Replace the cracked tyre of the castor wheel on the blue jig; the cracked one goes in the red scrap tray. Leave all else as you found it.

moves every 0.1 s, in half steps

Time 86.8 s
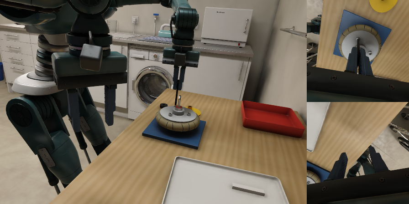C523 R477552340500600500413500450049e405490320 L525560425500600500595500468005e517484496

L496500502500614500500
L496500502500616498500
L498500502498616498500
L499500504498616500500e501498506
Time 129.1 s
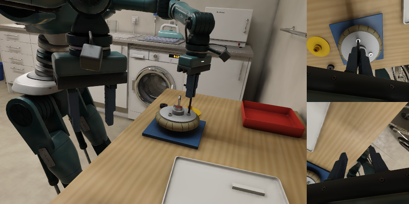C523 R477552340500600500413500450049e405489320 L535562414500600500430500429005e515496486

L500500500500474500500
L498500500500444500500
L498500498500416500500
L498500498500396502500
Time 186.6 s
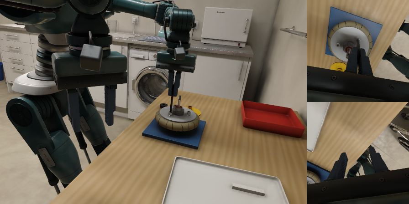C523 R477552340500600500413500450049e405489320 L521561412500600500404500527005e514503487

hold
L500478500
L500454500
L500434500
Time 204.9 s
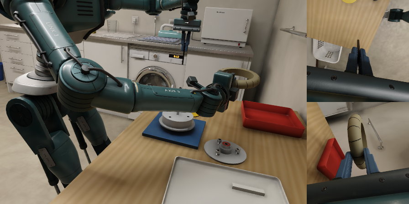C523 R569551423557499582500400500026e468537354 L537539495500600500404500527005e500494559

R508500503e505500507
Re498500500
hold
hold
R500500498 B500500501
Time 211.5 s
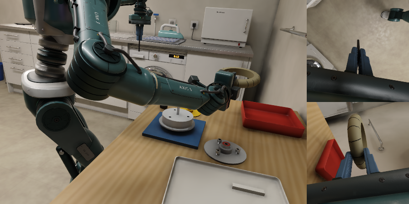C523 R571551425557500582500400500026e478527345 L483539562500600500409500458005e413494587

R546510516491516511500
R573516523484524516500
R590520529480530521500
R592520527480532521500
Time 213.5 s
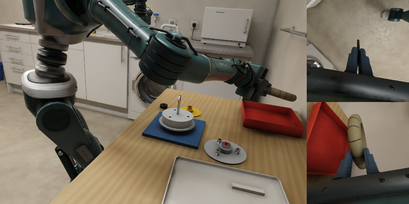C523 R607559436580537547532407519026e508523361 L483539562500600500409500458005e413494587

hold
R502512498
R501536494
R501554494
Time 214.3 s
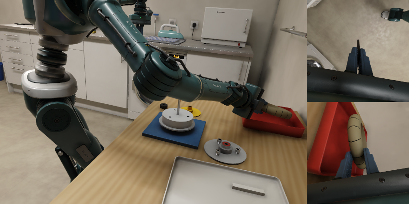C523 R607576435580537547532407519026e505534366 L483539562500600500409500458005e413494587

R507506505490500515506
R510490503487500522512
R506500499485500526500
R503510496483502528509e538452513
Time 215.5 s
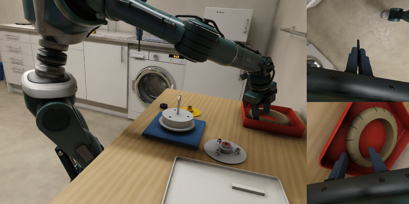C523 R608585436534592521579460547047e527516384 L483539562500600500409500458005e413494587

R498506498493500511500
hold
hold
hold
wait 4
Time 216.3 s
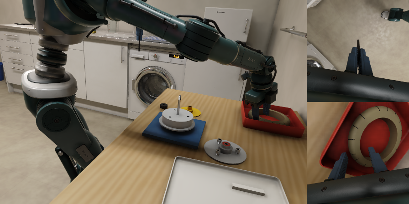C523 R608586435532593519580463547047e528516387 L483539562500600500409500458005e413494587

R500502500
hold
hold
hold
R496480499
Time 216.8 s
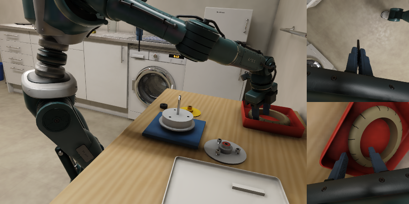C523 R608586435532593519580463547047e528516387 L483539562500600500409500458005e413494587

R492458497500500502500
R489434493495500509500
R487416492490500517500
R489406491482502531500
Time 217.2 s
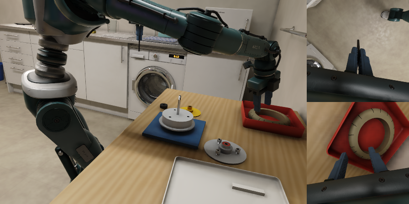C523 R606573434526595516582470549047e529510384 L483539562500600500409500458005e413494587

R491408493477502539500
R492424497480500535500
R494446497485500526500
R496472499492500515500
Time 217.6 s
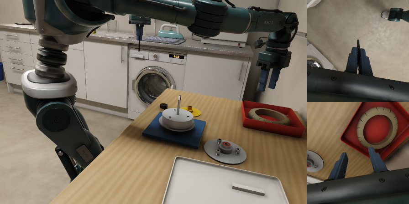C523 R604557433504600503586495551047e534502399 L483539562500600500409500458005e413494587

R498492500
hold
hold
hold
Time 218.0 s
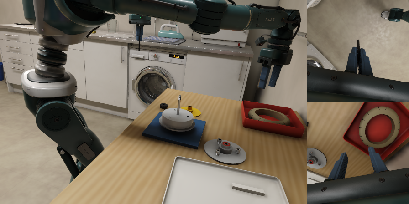C523 R603555433500600500586500551047e535501401 L483539562500600500409500458005e413494587

B500500494
B500500483
B500500470
B500500459
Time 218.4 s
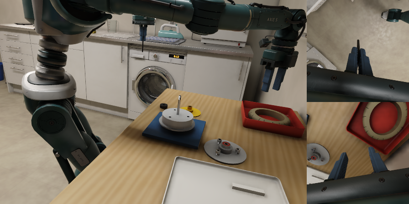C523 R602555424500600500588500547047e532501396 L488539559500600500407500463005e419494587

B500500449
B500500441
B500500434
B500500429
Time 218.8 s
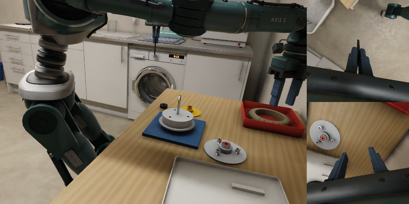C523 R592555387500600500596500528047e520501377 L508539543500600500402500483005e443494585

B500500425
B500500423
B500500424
B500500427
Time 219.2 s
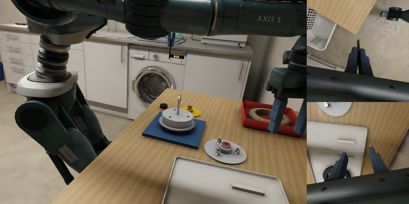C523 R572555349500600500600500505047e499501355 L526539519500600500400500506005e472494576

B500500432
B500500439
B500500446
B500500455
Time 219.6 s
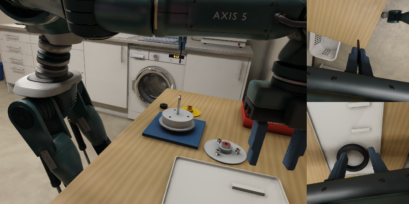C523 R550555323500600500599500486047e479501342 L536539499500600500403500524005e494494563

B500500467
B500500479
B500500490
hold
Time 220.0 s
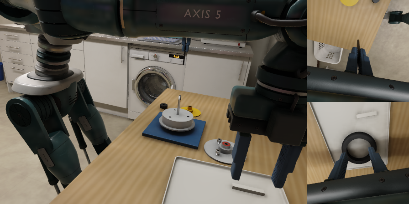C523 R542555316500600500598500481047e470501338 L538539492500600500404500529005e502494557

hold
hold
hold
R486512498500512500500
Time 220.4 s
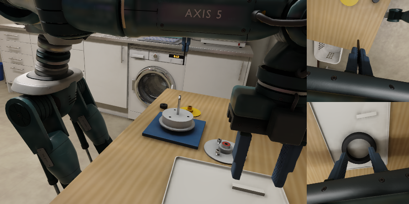C523 R543555316500600500598500480047e471501338 L538539493500600500404500529005e502494557

R469526494500524500500
R448542486500540500500
R437552484500550500500
R440566485500550500500
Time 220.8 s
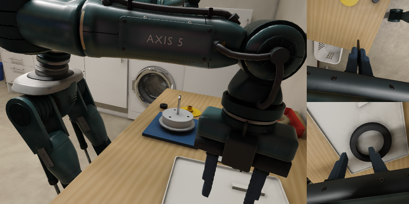C523 R531565313500600500587500451047e459506330 L538539492500600500404500529005e502494557

R452572490500542500500
R471562494500524500500
R488544498500508500500
R498524500
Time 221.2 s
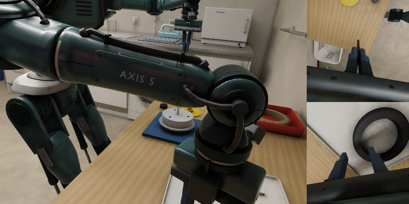C523 R526578312500600500578500438047e453511328 L538539493500600500404500529005e502494557

hold
R500500500
hold
R500502500
R500514500
R500528500
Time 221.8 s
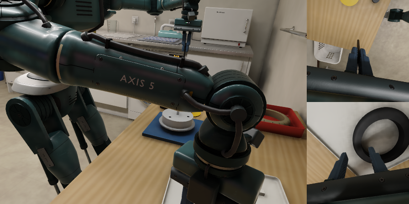C523 R526579312500600500578500438047e453512329 L538539493500600500404500529005e502494557

R498538500
R498542500
R500538500
R500532502
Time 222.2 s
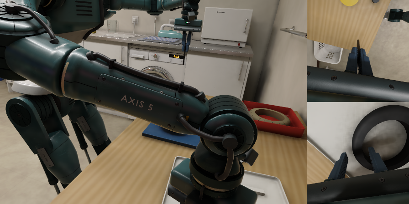C523 R526588312500600500578500438047e455515331 L538539492500600500404500529005e502494557

R498518500
hold
R500500500
R500500500500500500460
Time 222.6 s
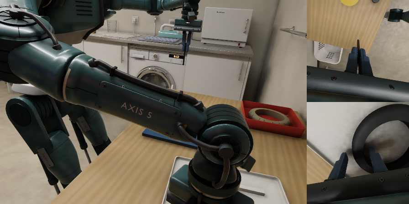C523 R525590312500600500578500438047e455516331 L538539493500600500404500529005e502494557

R500500500500500500460
R500500500500500500460
R500500500500500500467
hold
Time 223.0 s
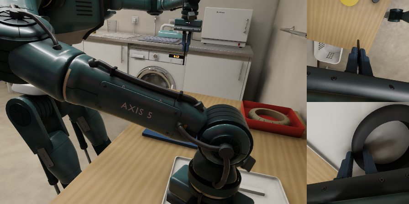C523 R525590312500600500578500438023e455516331 L538539493500600500404500529005e502494557

hold
hold
hold
R500478500
R500452500e492476487
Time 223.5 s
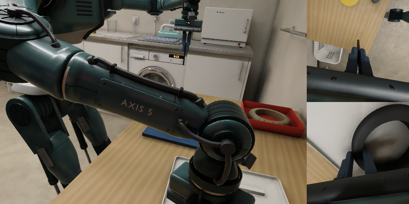C523 R525587312500600500578500438022e455516331 L538539492500600500404500529005e502494557

R502418500e487458479
R500396502
R499388506
R499392520500498500500
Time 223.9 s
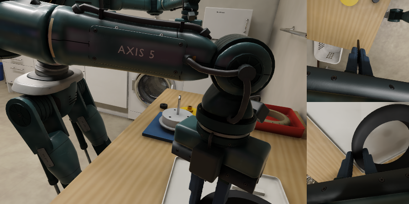C523 R525565313500600500578500438022e451507326 L538539492500600500404500529005e502494557

R494412551500488500500
R490440582500478500500
R487468602500474500500
R486490613502472500500
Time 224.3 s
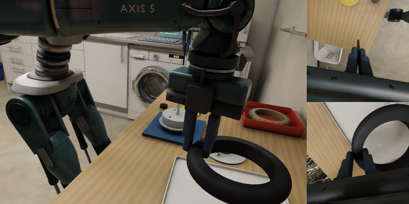C523 R523554332500600499587500451022e448503324 L538539493500600500404500529005e502494557

R484500615502472500500
R484502615502472500500e511504505
R486502615500472500500e521504509
R486500615500472500500e530506514
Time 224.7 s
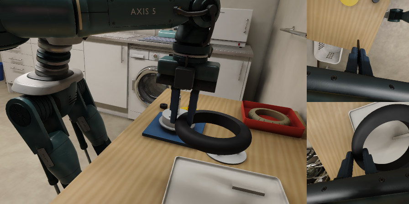C523 R519554357500600500596500471022e450505325 L538539492500600500404500529005e502494557

R484500615502472500500
R486500615502472500500
R486500615500472500500
R486498615500472500500
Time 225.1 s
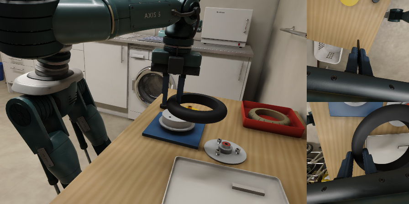C523 R516554382500600499600500492022e459507331 L538539492500600500404500529005e502494557

R486498613502472500500
R484500613502472500500
R485506609500472500500
R488514600500474498500e553510554
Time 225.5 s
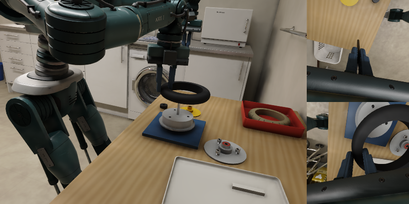C523 R512555406499600499599501514022e472511341 L538539493500600500404500529005e502494557

R491540570502482498500
R494562535502492500500
R498566512
R500554504
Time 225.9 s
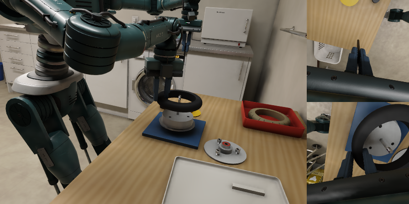C523 R511568414499600500598501520022e476516348 L538539492500600500404500529005e502494557

R500530500
R500508498
hold
R500498500500500498500
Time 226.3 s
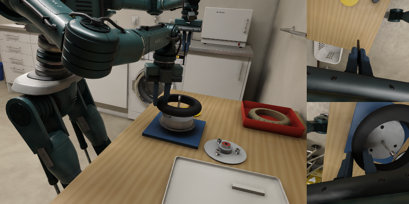C523 R511570414499600500598501519022e475518348 L538539492500600500404500529005e502494557

hold
R500500500
R502508502
R502518502
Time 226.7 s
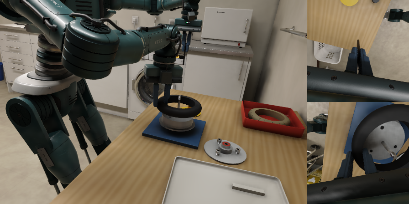C523 R511571414500600500598500520022e475519348 L538539493500600500404500529005e502494557

R502520502
R502516500
R500512500
R500510500
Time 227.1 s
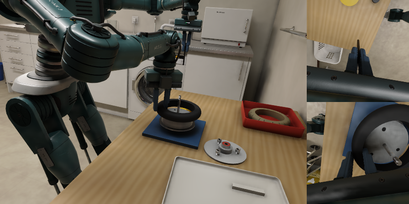C523 R512575414500600500598500519022e474520349 L538539493500600500404500529005e502494557

R500508500
R500506500
R500504500
R500506500
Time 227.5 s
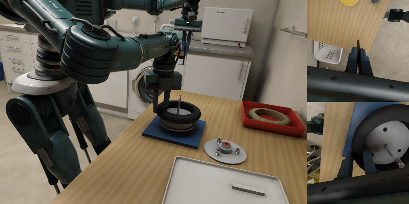C523 R512577414500600500598500519022e474521349 L538539492500600500404500529005e502494557

R500508502
R500506502
hold
hold
hold
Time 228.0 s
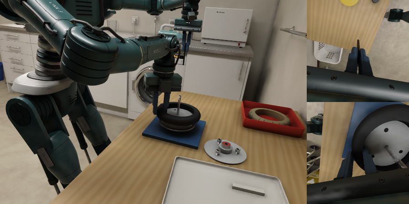C523 R512578414500600499598500519022e474522349 L538539492500600500404500529005e502494557

R500500500502500500510
R500500500502500500504
hold
hold
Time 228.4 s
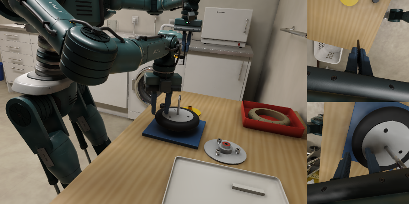C523 R512578414500600500598500519032e474522349 L538539493500600500404500529005e502494557

hold
hold
hold
hold
R500500500500500500507
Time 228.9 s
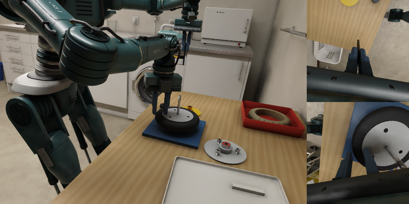C523 R512578414500600500598500519026e474522348 L538539493500600500404500529005e502494557

hold
hold
hold
R500498500
R500492500
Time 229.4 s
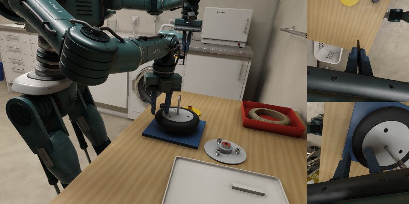C523 R512577414500600500598500519033e474522348 L538539493500600500404500529005e502494557

R500484500
R500474500
R502476500
R502488500
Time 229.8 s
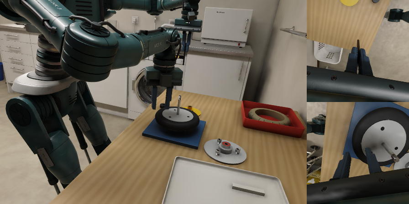C523 R512573414500600500598500519033e474520348 L538539493500600500404500529005e502494557

hold
hold
R500474500
R504450500500502500515
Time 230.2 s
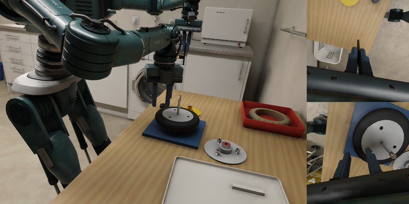C523 R512569414500600500598500519033e475519348 L538539492500600500404500529005e502494557

R525434487498516500500
R549436474498532500500
R577462458500548500500
R596496448500562500500
